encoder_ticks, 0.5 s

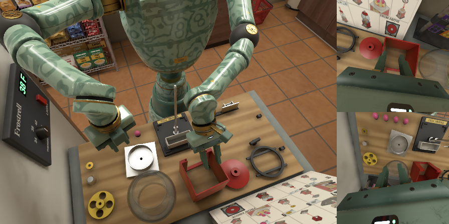R joints 113 51 -112 88 134 -100 45, 506 -326 261, 1 1 -100, -35 94 1, 26. L joints 77 -12 -81 48 65 -87 -88, 617 -80 159, 56 3 -83, 5 -100 0, 33. Torso joints 431. Base. Camera 788 -261 792, -53 15 -84, 34 94 -4
3335,2624,769,3050,3568,911,2558,26,2925,1908,1124,2590,2783,1061,1050,33,431,0,0,2048

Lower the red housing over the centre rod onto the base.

3334,2625,769,3050,3568,911,2556,26,2909,1998,1126,2748,2796,985,1130,33,431,0,0,2048
